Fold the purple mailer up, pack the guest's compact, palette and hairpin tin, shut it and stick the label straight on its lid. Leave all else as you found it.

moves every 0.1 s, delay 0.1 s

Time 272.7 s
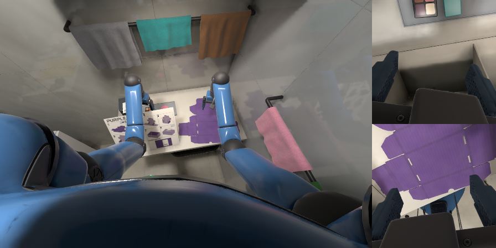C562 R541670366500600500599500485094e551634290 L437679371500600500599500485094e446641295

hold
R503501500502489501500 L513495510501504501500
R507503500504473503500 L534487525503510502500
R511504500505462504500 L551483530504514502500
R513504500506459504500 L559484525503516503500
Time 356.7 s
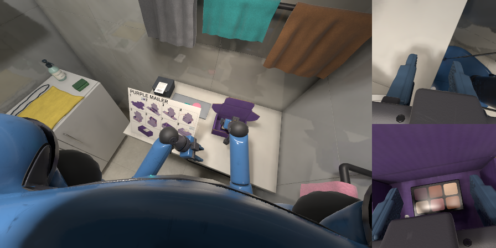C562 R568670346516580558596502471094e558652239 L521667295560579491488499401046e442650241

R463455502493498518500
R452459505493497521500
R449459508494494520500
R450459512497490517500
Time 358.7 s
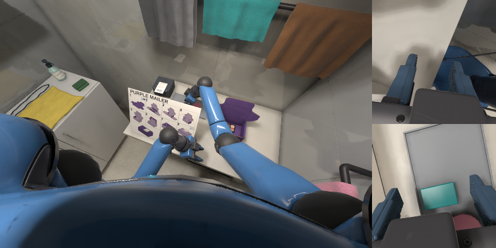C562 R499677382456588516537502593094e544629295 L521667295560579491488498401046e442650241

hold
hold
hold
R502507499500500500496
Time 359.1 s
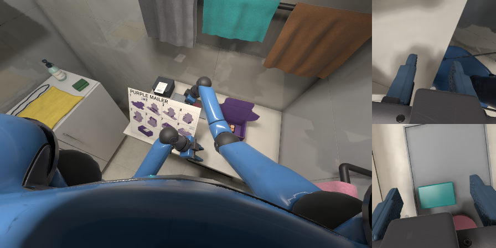C562 R499678382457589515534501594094e543629296 L521667295560579491488499401046e442650241

R504514498
R502516499
R500513500
R499507500501500499496
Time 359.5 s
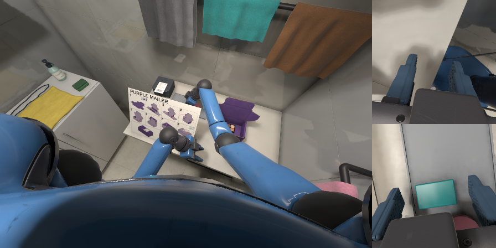C562 R500683382457589515534501594090e544629295 L521667295560579491488498401046e442650241

hold
R500499500500500500496
hold
R500499500500500500496
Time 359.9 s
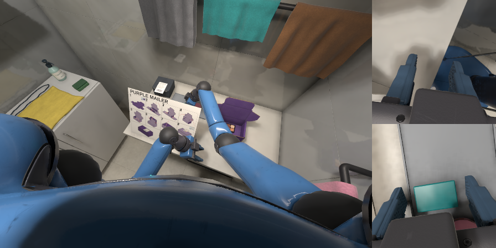C562 R500684382457589515534500594082e544630295 L521667295560579491488499401046e442650241

R500500500
R500500500500500500496
hold
R500500500500500500497
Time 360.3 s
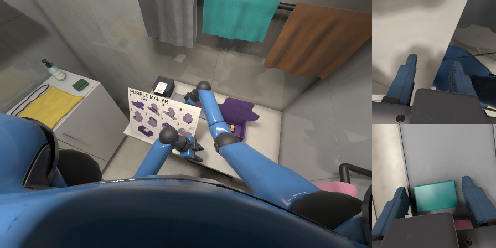C562 R500684382457589515534500594074e544630295 L521667295560579491488499401046e442650241

hold
R500500500500500500496
hold
R500499500500500500496
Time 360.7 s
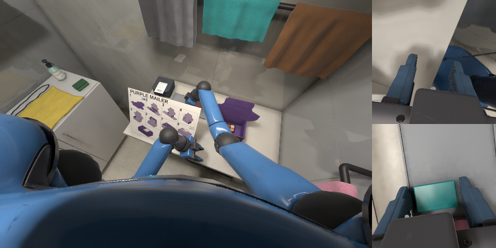C562 R500684382457589515534500594067e544629295 L521667295560579491488499401046e442650241

hold
R500500500500500500496
hold
R500500500500500500496
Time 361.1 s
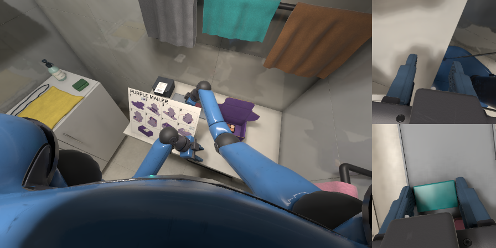C562 R500685382457589515534500594059e544629295 L521667295560579491488498401046e442650241

hold
R500499500500500500496
hold
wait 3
R496484501499504502500
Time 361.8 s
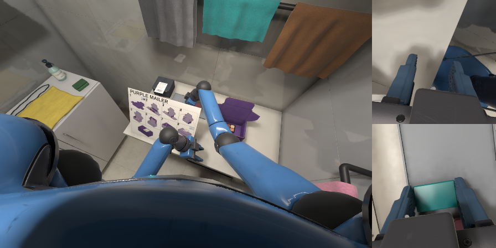C562 R500684382457589515534500594056e544629295 L521667295560579491488498401046e442650241

R493468502498510505500
R498463495494520510500
R506464486491529515500
R520461480491530514500
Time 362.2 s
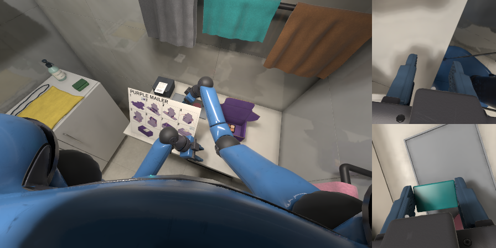C562 R500670380451584522559514580056e546634290 L522667295560579491488498401046e442650241

R532457477493525510500
R536455476495521506500
R536454475496519504500
R535452474496520502500
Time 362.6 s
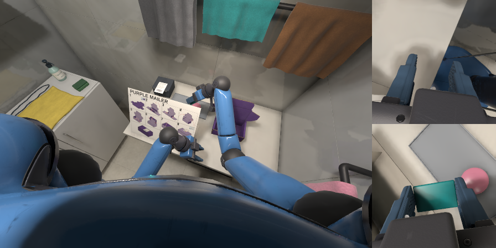C562 R512652371450581531578526557056e551639282 L521667295560579491488498401046e442650241

R536454470496522500500
R543474463496524497500
R550498457495526495500
R551522461496526493500
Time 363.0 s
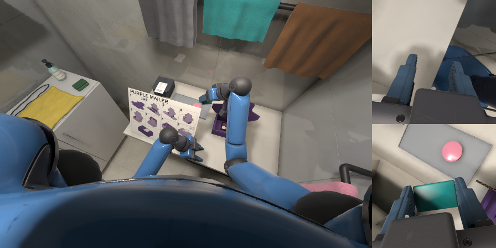C562 R530638356464583542593527526056e555643276 L522667295560579491488498401046e442650241

R548540470496523491500
R548547481496521490500
R550547490497521488500
R552546499498520487500
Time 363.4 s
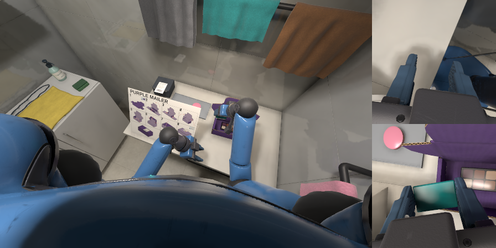C562 R551654346491589546599515491056e557650257 L521667295560579491488499401046e442650241

R549541503498518487500
R531525502499511491500
R512509501
hold
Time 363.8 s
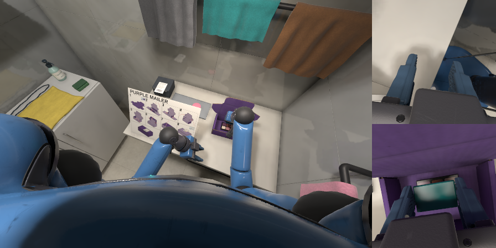C562 R568668346513589544596500471056e558651249 L521667295560579491488498401046e442650241

hold
hold
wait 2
R499500500
R499500500
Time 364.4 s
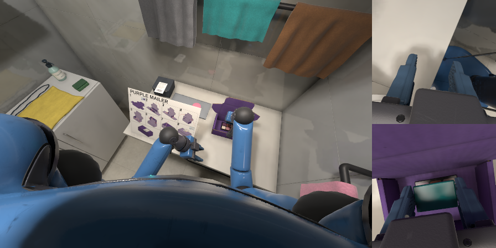C562 R568668346513589544596500471056e558651249 L521667295560579491488498401046e442650241

hold
R500500500
hold
R500512500
R500533499500501500500
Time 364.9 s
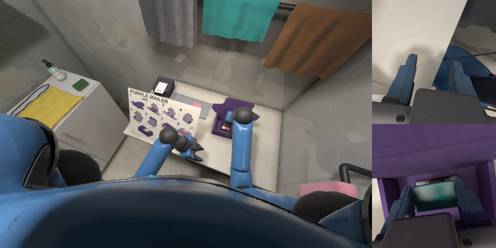C562 R568668346513589544596500471056e558651249 L521667295560579491488499401046e442650241

R500539499
R500528499
R500514499
R500505499
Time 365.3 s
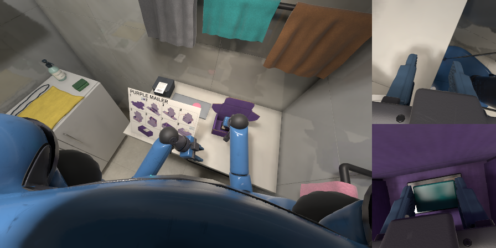C562 R567682346514589543595500470056e558652243 L521667295560579491488499401046e442650241

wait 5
R500499500
hold
hold
hold
R500500500500500500515
hold
